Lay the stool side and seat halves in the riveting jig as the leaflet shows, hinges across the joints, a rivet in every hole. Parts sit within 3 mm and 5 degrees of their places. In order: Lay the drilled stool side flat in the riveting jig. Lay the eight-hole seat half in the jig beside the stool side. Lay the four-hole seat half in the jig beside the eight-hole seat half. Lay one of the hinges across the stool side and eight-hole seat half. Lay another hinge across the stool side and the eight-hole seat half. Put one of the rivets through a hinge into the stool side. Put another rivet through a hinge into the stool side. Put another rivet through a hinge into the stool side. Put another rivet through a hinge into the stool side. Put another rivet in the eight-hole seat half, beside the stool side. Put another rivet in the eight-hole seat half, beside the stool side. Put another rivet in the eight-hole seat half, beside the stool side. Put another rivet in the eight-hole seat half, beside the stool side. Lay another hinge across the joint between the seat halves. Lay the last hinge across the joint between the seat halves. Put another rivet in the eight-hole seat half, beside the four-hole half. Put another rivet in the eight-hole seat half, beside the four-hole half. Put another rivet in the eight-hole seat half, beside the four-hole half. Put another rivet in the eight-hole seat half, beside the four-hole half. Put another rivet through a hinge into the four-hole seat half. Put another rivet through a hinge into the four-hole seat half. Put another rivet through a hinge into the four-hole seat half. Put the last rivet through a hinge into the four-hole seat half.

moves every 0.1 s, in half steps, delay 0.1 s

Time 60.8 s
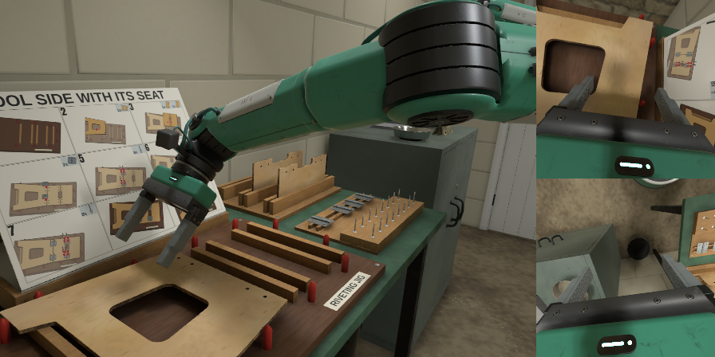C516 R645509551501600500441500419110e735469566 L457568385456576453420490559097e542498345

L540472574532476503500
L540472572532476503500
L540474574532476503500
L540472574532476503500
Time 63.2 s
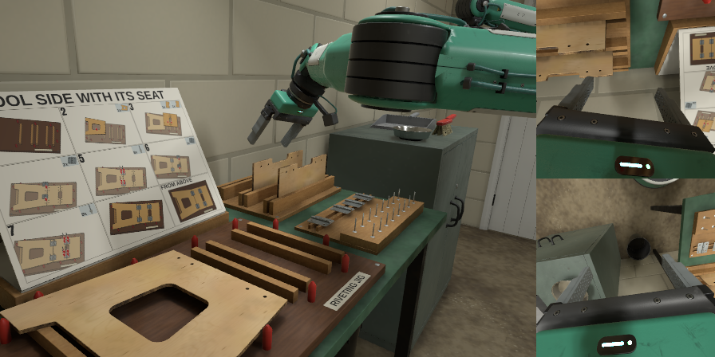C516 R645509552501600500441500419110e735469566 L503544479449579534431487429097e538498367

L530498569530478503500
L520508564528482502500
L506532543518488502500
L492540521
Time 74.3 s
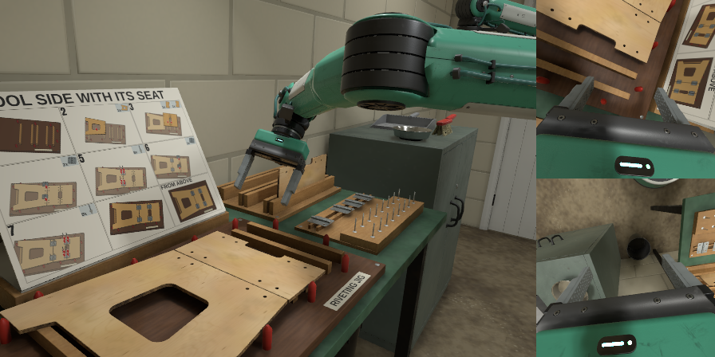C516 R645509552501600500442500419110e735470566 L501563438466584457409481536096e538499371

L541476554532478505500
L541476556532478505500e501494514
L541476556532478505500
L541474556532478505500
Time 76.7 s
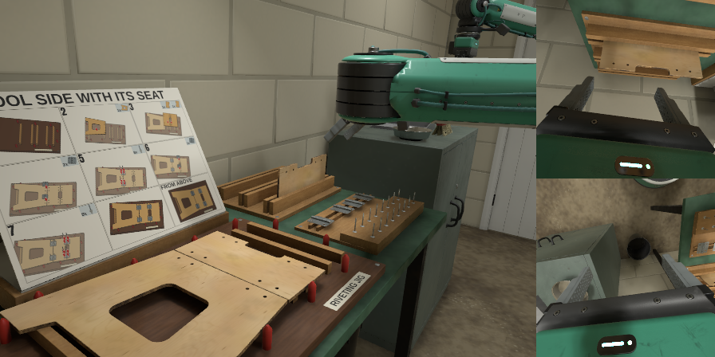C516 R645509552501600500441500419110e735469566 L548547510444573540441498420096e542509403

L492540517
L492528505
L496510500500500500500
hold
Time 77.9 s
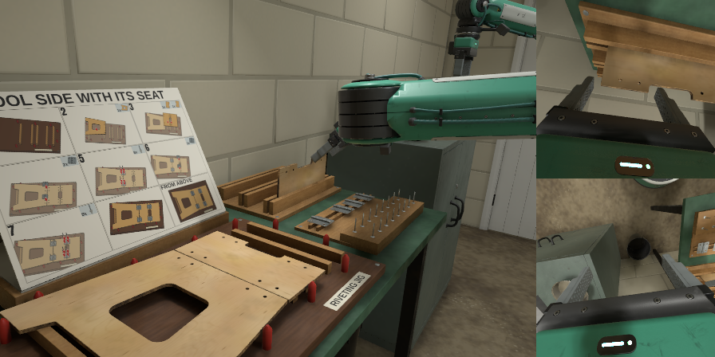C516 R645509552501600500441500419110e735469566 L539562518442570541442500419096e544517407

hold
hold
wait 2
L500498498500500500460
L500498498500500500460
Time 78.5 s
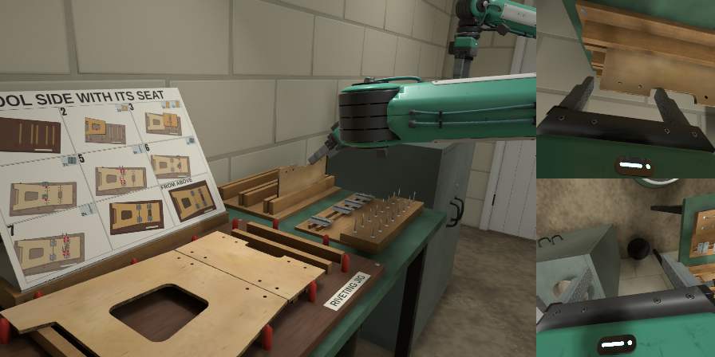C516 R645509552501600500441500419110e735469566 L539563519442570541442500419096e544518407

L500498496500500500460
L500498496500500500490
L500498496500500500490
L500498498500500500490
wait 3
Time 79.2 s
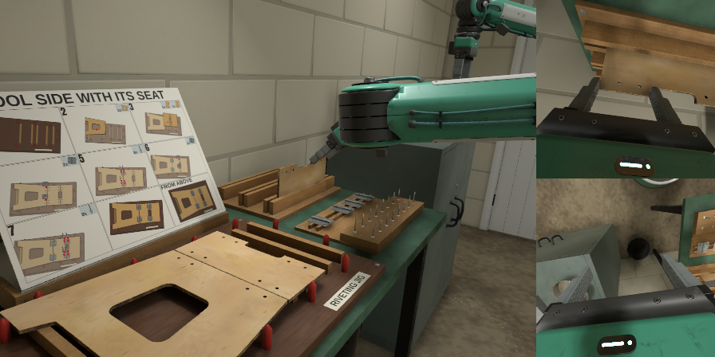C516 R645509552501600500441500419110e735469566 L539563519442570541442500419079e544518407

hold
L502460498
L501424494500500498500e496458502
L494414481497492492500
L487430467493486485500
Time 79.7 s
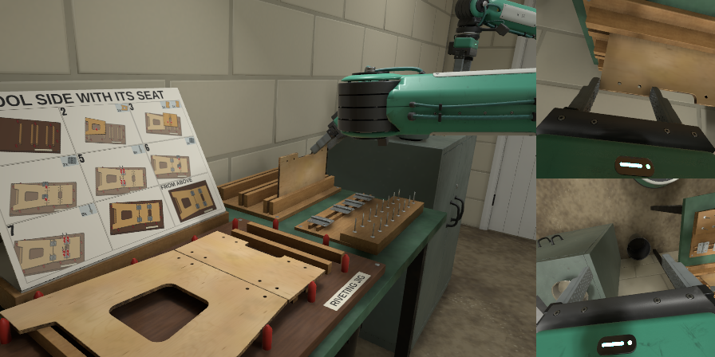C516 R645510552501600499441500419110e735469566 L538552517443572540443501418079e543511406

L480454456490478479500
L477476448488474477500
L475486446488474475500
L477488444488474473500e495488486
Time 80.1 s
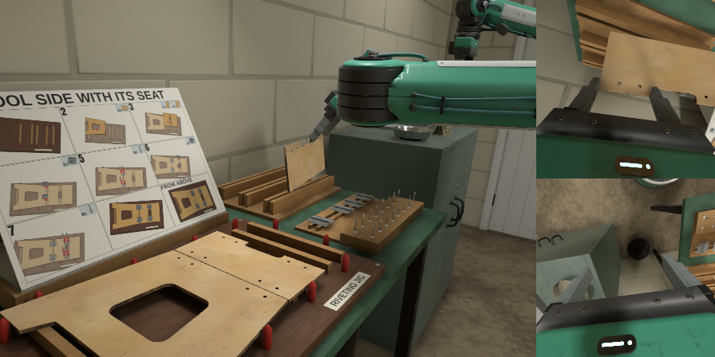C516 R645509552501600500441500419110e735469566 L533545508451583524459502409079e542508404

L475488442488472473500
L477490442490472473500
L477496442492472473500
L475500440494472473500
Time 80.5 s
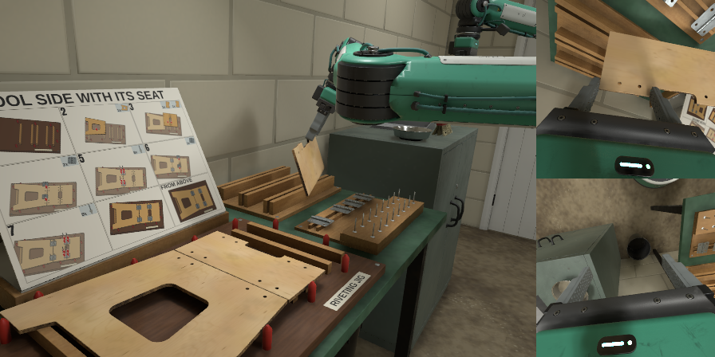C516 R645509552501600500441500419110e735469566 L528544496465593510478502402079e540507399

L475502438495472471500
L475504438496472472500
L477506438498472472500
L476508436498472472500e493510461
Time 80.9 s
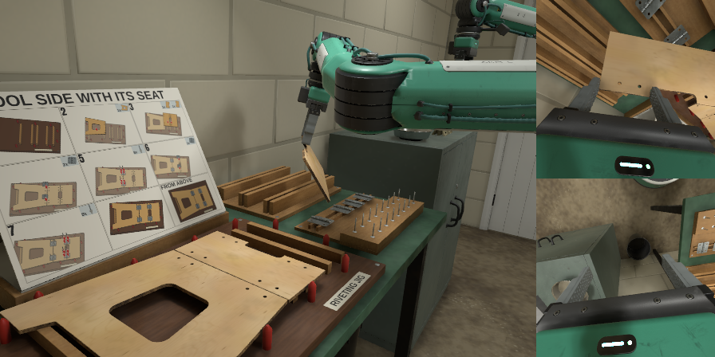C516 R645509552501600499441500419110e736469566 L523545484484599502499502400079e539510392

L475510438500472472500e494508457
L475512438502472472500e496518455
L474514435504472472500e498526450
L474518433506472472500e499524448
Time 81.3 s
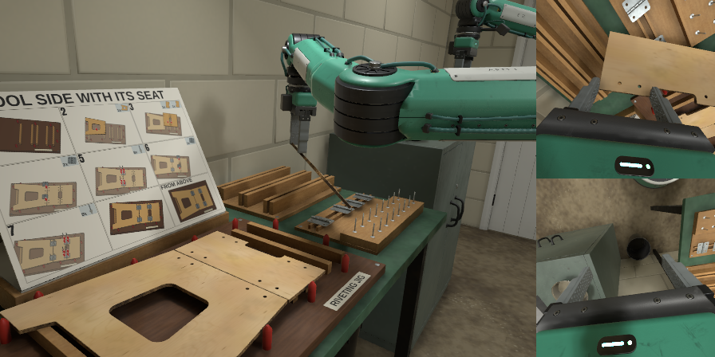C516 R645509552501600500442500419110e735469566 L518548471504600503520502402079e538513381

L474522433508472473500
L474522435508472473500
L472522435508472473500
L472524433510472473500
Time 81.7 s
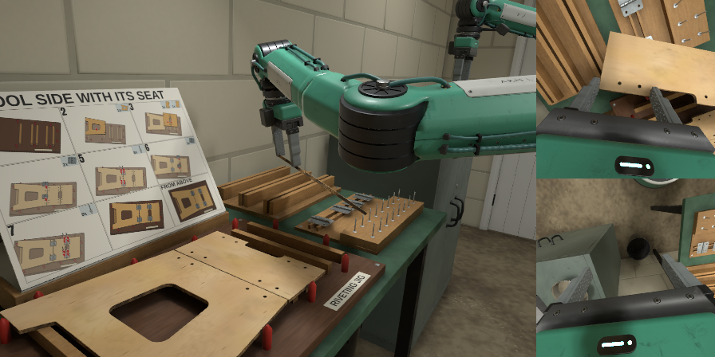C516 R645509552501600500441500419110e735469566 L512553458522597512540502409079e538519369

L472526433512472475500
L472528431512474475500
L470532427514474475500
L469534425518472478500e518522433
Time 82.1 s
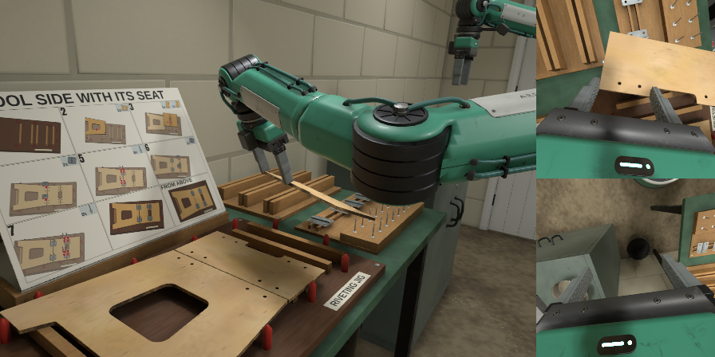C516 R645509552501600500441500419110e735469566 L505559443536590527558501419079e541525355

L469538423520472480500e520518432
L469538423520472480500
L470536425518474479500
L472534431518476479500
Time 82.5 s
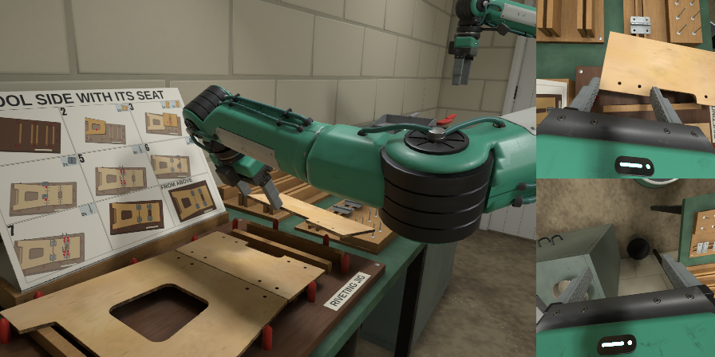C516 R645509551501600500441500419110e735469566 L499567428541579546574502432079e546529341

L475528444514478483500
L482520456511484489500
L492508477507492495500
L501502492
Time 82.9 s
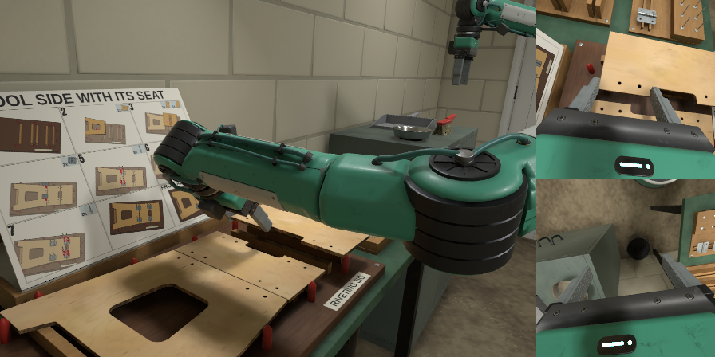C516 R645509551501600500441500419110e735469566 L494572418541571558581500442079e549532335

hold
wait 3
L502496500
L504496500
hold
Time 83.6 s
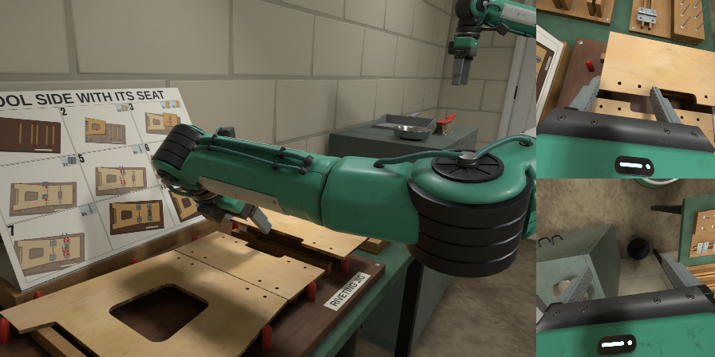C516 R645509551501600500441500419110e735469566 L494572418541571557581500442079e549532335

hold
L502496500
hold
L490498503496500502500
L467498507490500505500
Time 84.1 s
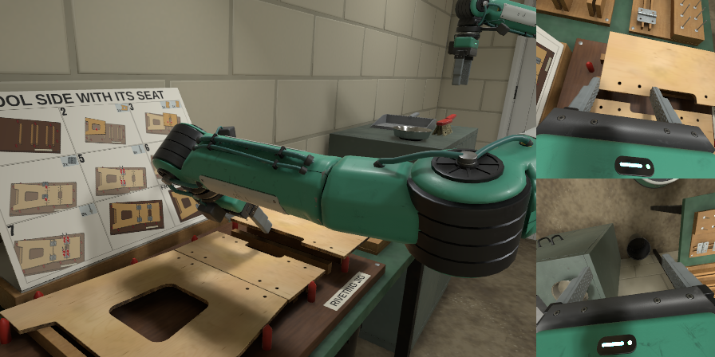C516 R645509551501600500441500419110e735469566 L494572419541571557581500442079e549532336

L461500509487500507500
L475506506
L494512501
L500516498
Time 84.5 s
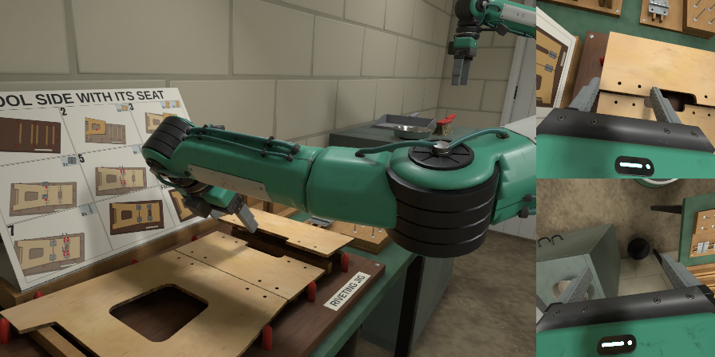C516 R645509552501600500441500419110e735469566 L488574420539576552581499441079e546531342

L502516498
L502514500
L502508502
L504504500
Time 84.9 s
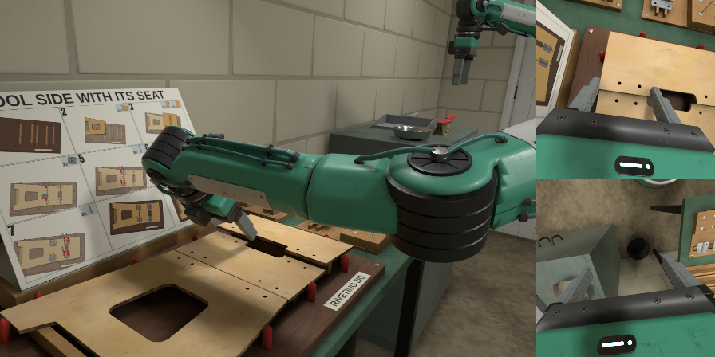C516 R645509551501600500441500419110e735469566 L488577420539576553581499441079e546532343

L504502500
L506500503
L506500505502500498500
L504502500504500496500
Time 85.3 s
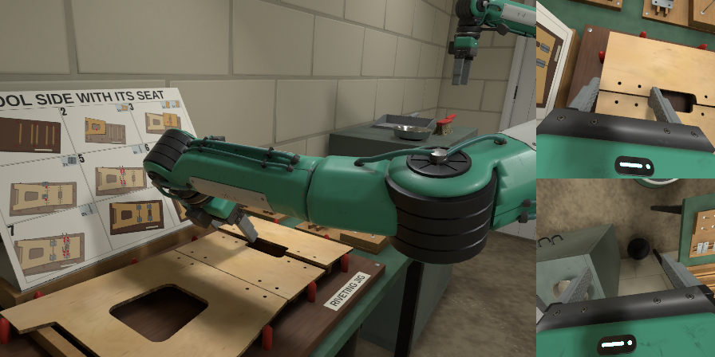C516 R645509551501600500441500419110e735469566 L488578421539575553581499441079e546533343

L502502500504500496500
hold
hold
hold
L502498500500498500513
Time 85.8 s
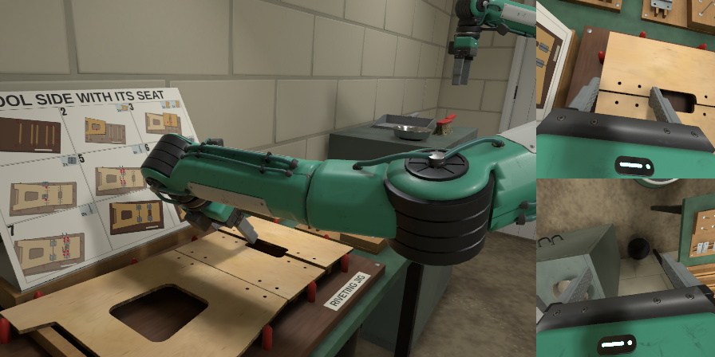C516 R645509551501600500441500419110e735469566 L488579421540574554581499441079e546533343

hold
hold
L502498498
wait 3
L499462492
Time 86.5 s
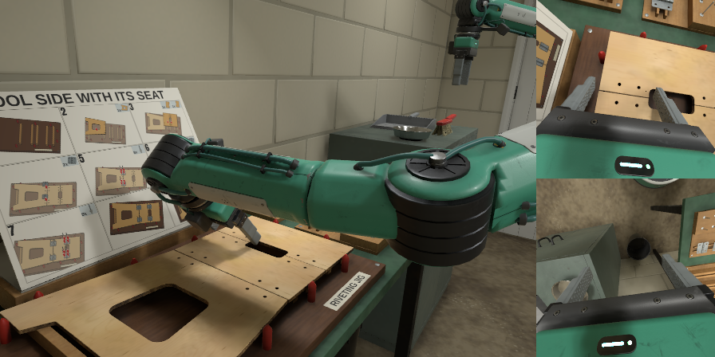C516 R645509551501600500441500419110e735469566 L488579421540574554581499442092e546533343

L495432488500504502460
L508432499499516508460
L529458515499528514460
L540480526496532518460e493486507
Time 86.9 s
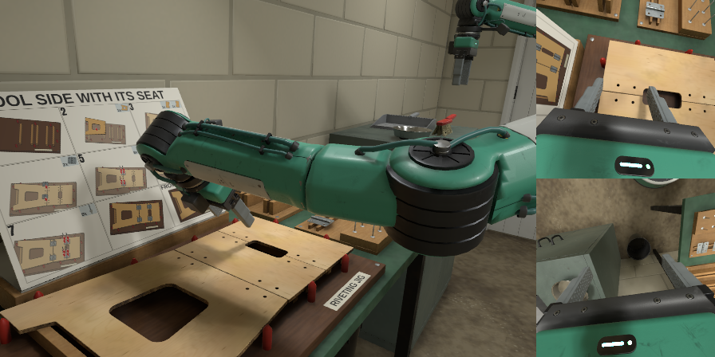C516 R645509551501600500441500419110e735469566 L489568420541576551577502436052e545529343

L542492530496532520500
L542498530496534520500
L542500530498534518500
L542500530498534518500
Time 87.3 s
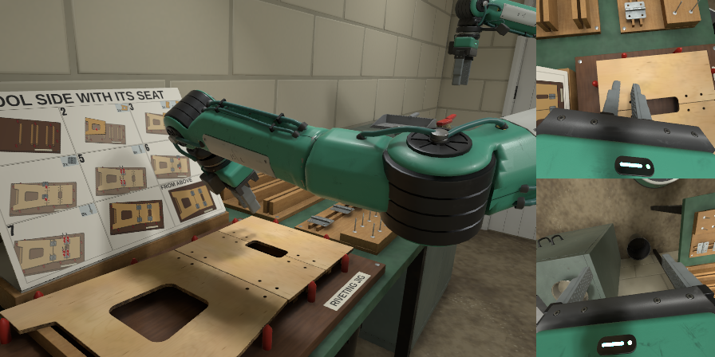C516 R645509551501600500441500419110e735469566 L497567426541582539558509419018e545528344

L542502530496534518500
L540500530496534518500
L540500530496534518500
L540500530496534520500
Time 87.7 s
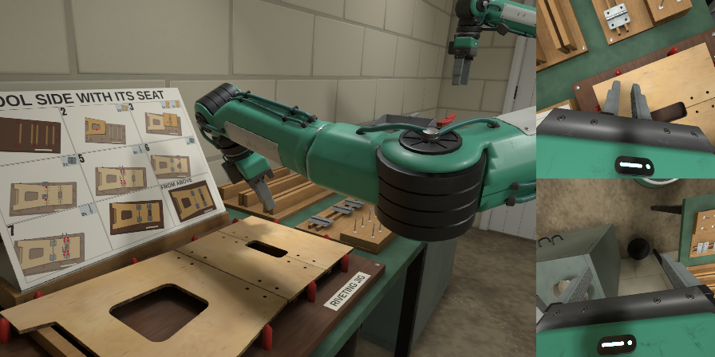C516 R645509552501600500441500419110e735469566 L505567433538588528535514407018e544528347

L540500530496534520500
L539500532496534518500
L539500532498534518500e492494523
L539500532498534518500
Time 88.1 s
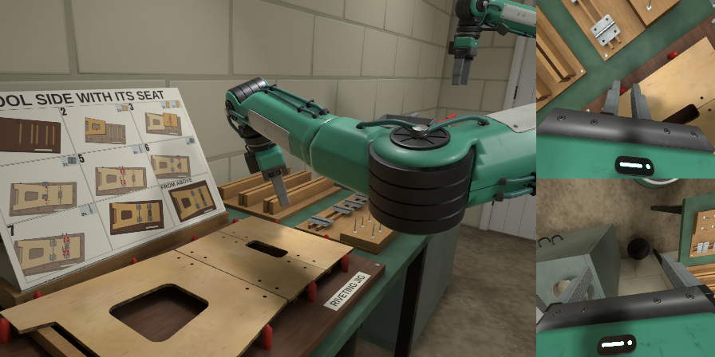C516 R645509552501600500441500419110e735469566 L513568439531594516509514401018e543528351

L540498530496532518500
L538498529496532518500
L537500531496534520500
L537500531496534520500
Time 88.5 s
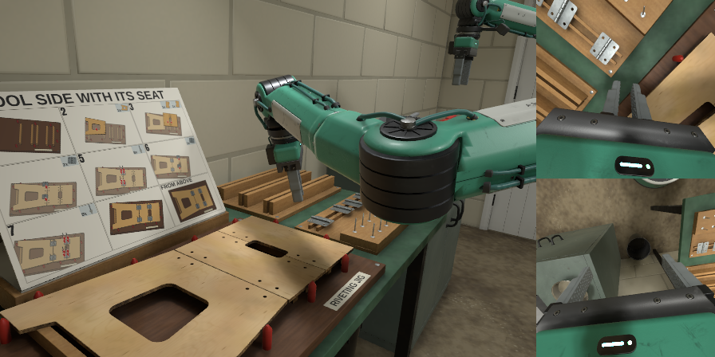C516 R645509552501600500441500419110e735469566 L521568446521597508483512402018e541527356

L537500531498534518500
L535502531498534518500
L535504531496534518500
L535510531496532518500
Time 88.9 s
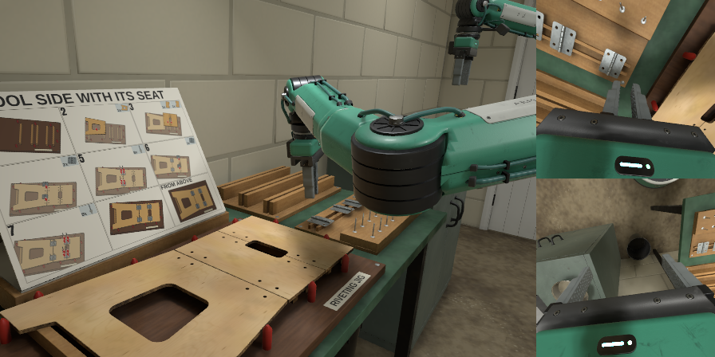C516 R645509552501600500441500419110e735469566 L528569453509600502458506409018e540527362

L532516527499528516500
L524528518499520512500
L513536509499512506500
L506526503e501506506
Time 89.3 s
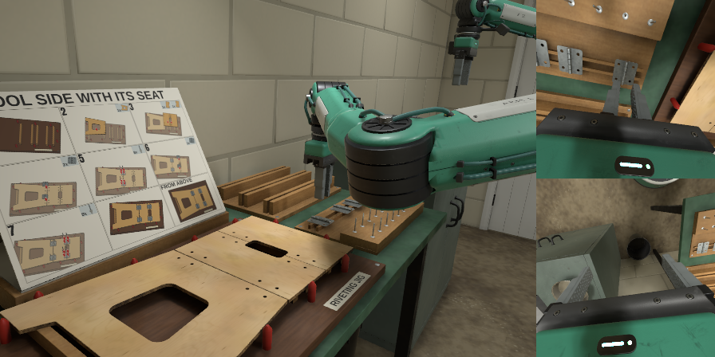C516 R645509552501600500441500419110e735469566 L534573458499600500442499418018e540529366

hold
hold
L502498498
L500502498
